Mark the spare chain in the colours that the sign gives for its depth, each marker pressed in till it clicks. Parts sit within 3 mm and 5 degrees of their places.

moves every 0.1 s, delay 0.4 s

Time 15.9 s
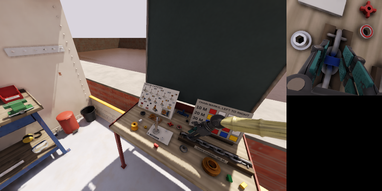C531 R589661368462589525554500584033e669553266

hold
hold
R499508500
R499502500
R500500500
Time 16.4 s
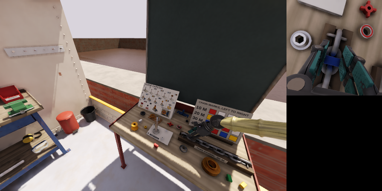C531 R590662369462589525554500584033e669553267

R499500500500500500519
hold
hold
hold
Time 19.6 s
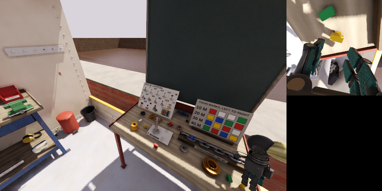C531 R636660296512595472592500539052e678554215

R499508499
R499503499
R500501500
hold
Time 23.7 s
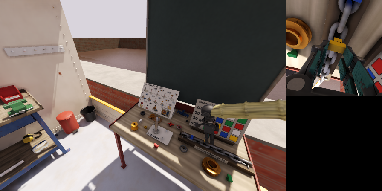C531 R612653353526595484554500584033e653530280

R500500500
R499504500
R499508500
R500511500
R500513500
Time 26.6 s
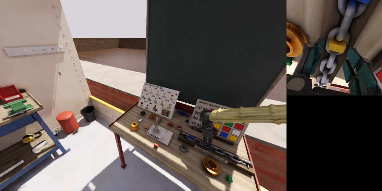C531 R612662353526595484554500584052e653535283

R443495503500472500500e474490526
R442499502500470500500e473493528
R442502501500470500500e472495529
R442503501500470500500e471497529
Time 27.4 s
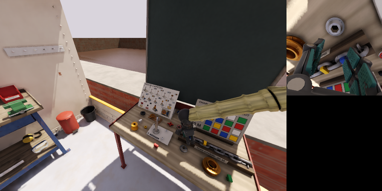C531 R573653354531595503490500600052e637526299

R443500502500471500500e466501524
R446502502500474500500e467501522
R451503501500478500500e469503520
R461505501501485501500
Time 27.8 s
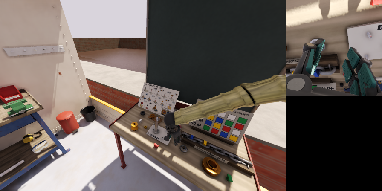C531 R548654355527595516448500585052e622524311

R473507501501492501500
R486506501
R495504501
hold
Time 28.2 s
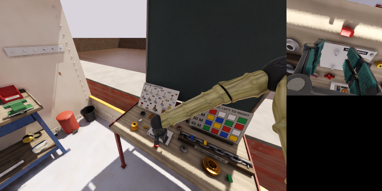C531 R526655355520595525421501561052e607525320

R500500500
hold
hold
R502508500
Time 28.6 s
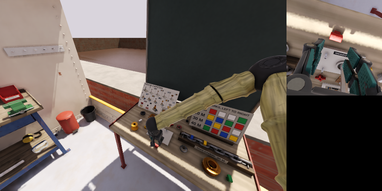C531 R521658355519595526418500558052e601526324

R503516501e501513506
R503522502500501500500e501517508
R503524502e498518509
R502521501500501500500e498515508
R501516500
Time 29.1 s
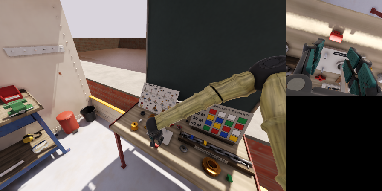C531 R521659356518595526418500558052e601527325

R500509501
R500504501
R500501500
hold
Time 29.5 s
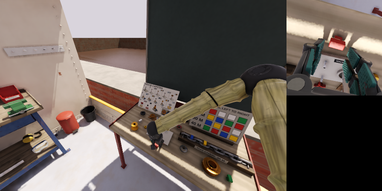C531 R522668356519595526419500559052e601534328

hold
hold
R500500500500500500460
R500500500500500500460
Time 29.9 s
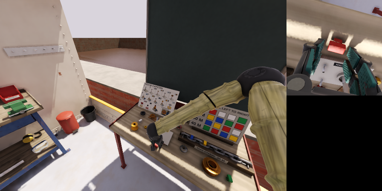C531 R522671357519595526419500559052e600536329

R500500500500500500460
R500500500500500500466
hold
hold
R501493500
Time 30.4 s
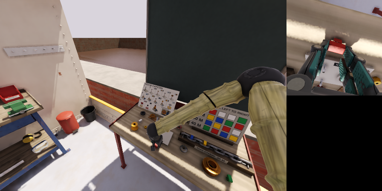C531 R522671357519595526419500559033e600536329

R503481499500502500500e506486491
R509469498500505500500e512479485
R517461497500509500500e519474478
R526460496499514500500e525474474
R534467495499517500500e528479472
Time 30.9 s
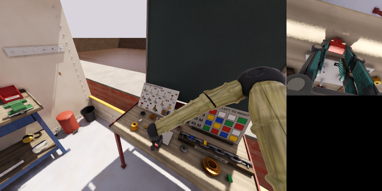C531 R523670356519595526419500559033e600535329

R539475495499518500500e529484472
R542481494499519500500e529488473
R544487493500519500500e528493474
R545492493500519499500e528496475
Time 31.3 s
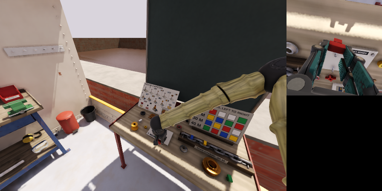C531 R530655355521595523428499569033e608525320

R546497493500519499500e529500475
R546499493500519500500e529502475
R546502493500519500500e527505476
R546504494500519500500e526505476
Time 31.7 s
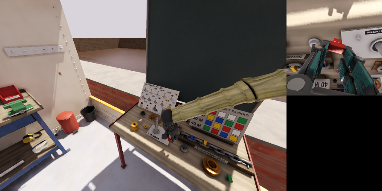C531 R547646353526595516449499586033e622519308

R546505493499519499500e525506476
R545504493500519499500e524506476
R545504493500519499500e524507475
R546504493500518499500e522507475
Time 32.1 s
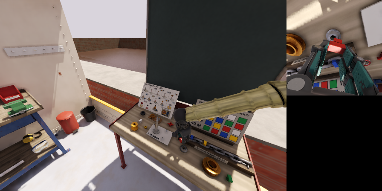C531 R567646350529595508475499597033e635520297

R546503493500518499500e521507474
R545501493500519499500e521507473
R545501493500519499500e520508473
R545501493500518499500e518508474
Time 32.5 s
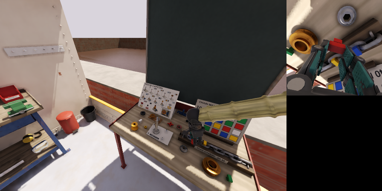C531 R584647347530595500500499600033e646523286

R546501493500517499500e516506474
R545501493499515499500e515508476
R539503494499511499500
R531507495500507499500
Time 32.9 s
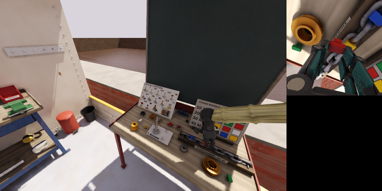C531 R607649344529595491531499595033e655527274

R519507497500504499500
R508504499
R501502500
hold
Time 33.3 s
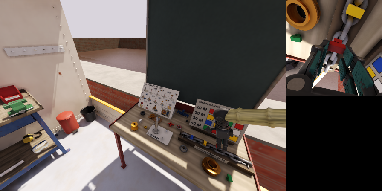C531 R626650341527595484551500586033e662531263

hold
hold
R499504501
R499508502
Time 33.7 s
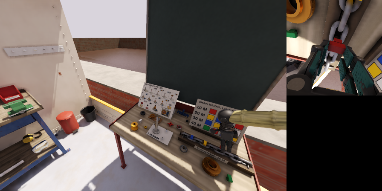C531 R631652340527595483554500584033e663532261

R499512501e502508504
R499514500
R500513500
R499511500
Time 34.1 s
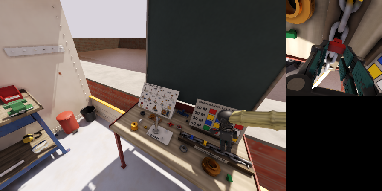C531 R631653341527595483554500584033e663532262

R499509500
R499508500
R500508500
R501510500
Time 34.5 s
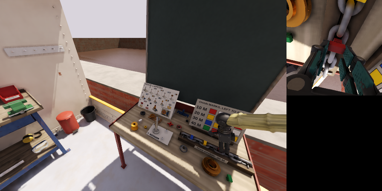C531 R631659341527595483554500584033e663535265

R501511499
R502514499500500500500
R502514498
hold
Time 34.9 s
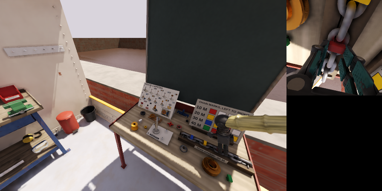C531 R631662341527595483554500584033e663536267

hold
R501507499e503506499
R501502500
R500500500
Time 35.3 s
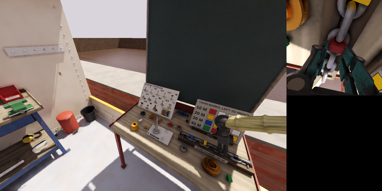C531 R632663341527595483554499584033e663536268

R500500500500500500519
hold
hold
hold
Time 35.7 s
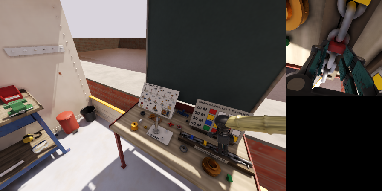C531 R631662341527595483554500584033e663537266

R499498500
R494489503
R486480507501500500500
R473477516503500499500e489487512
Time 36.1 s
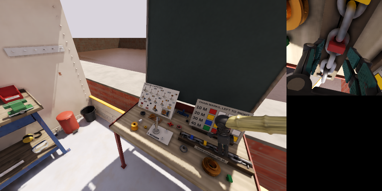C531 R631663341527595483554500584052e663537266

R462480523505501498500e483487523
R456486528506501498500e478487531
R456490531508501498500e476488533
R456493533510501498500e475491534
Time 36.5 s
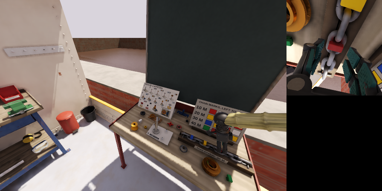C531 R627657343527595484554499584052e662534267

R457495534510501499500e475493533
R458496536510501500500e476496531
R459496537511501502494e477498528
R459497537511501503500e478500527
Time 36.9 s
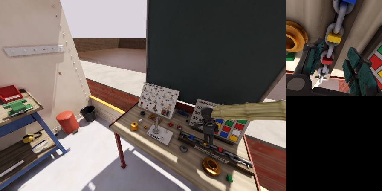C531 R609651355530595494555488582052e653529279

R460497538510501503500e479502526
R460497539510501504500e480505524
R461498539510501506500e481506522
R462497539509501507500e482507521
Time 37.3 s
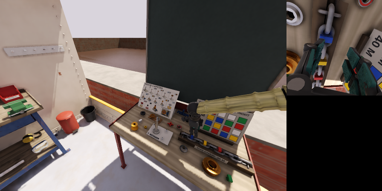C531 R593650369530595506557477579051e642526293

R461496539508501507500e482507521
R460496538507501508500e482510521
R458497536507501508500e483511520
R457497534506501509500e483512519
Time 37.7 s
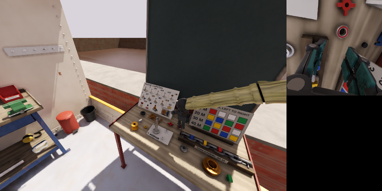C531 R574648387524595520560470574046e633528304

R455497531505500510500e483513519
R453497528504500510500e483513518
R451498524503501510500e482514518
R449499520502501511500e481515518
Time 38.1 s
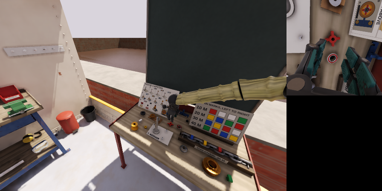C531 R556647403514595528565470570046e624532313

R448501516500501511500e480516518
R448502513499501510500e479517518
R446504509499501510500e479518517
R446506506498500510500e478519517
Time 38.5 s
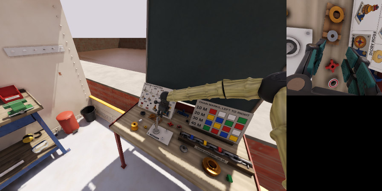C531 R535646414501595532570477568046e615537322

R447508504497500509500e476520517
R450512502497501508500e474519516
R454515500498501506500e474516514
R465516499499500503500e478516512
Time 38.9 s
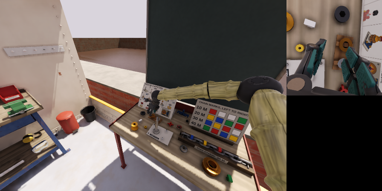C531 R515647418489594531573487567046e606544330

R478515499e485512508
R490512499500500501500e493508504
R497506499e498502501
R500502499
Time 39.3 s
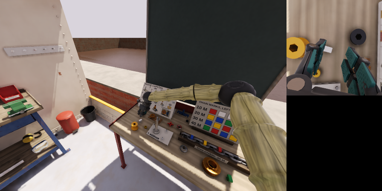C531 R491653419478594526575499567046e594552337

hold
hold
hold
R501508501
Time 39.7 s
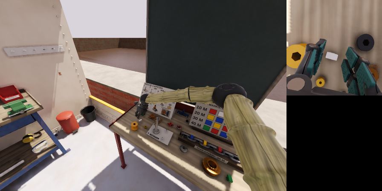C531 R487657419477594526575500567046e590556339

R501516501
R500522501
R500522502e496514504
R500520502e498515503
R499516501
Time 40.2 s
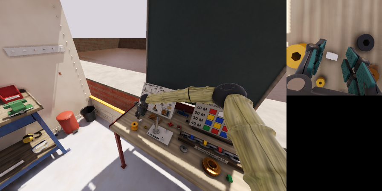C531 R487658419477594526575500567046e589556340

R499510500
R499503500
R499500500
hold
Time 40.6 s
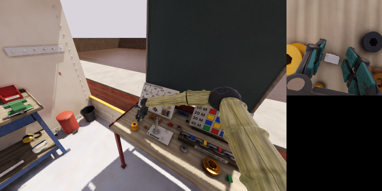C531 R487667420477594526575500567046e588562341

hold
R500500500500500500460
R500499500500500500460
R500499500500500500460
R500500500500500500467
